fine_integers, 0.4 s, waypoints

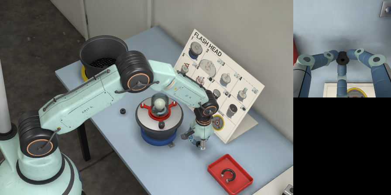R 538 -178 36, -1 0 -100, 49 87 0, 18, tips 0 -16 146, 15 9 146, -15 8 146. Base. Camera -181 -851 1408, 37 55 -75, 83 -56 0
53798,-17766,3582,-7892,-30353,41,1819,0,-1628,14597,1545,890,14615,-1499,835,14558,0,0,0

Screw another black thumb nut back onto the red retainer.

53777,-17256,12891,-8033,-30340,41,349,0,-456,14046,-90,-64,13682,-25,42,13738,-9,-22,-5
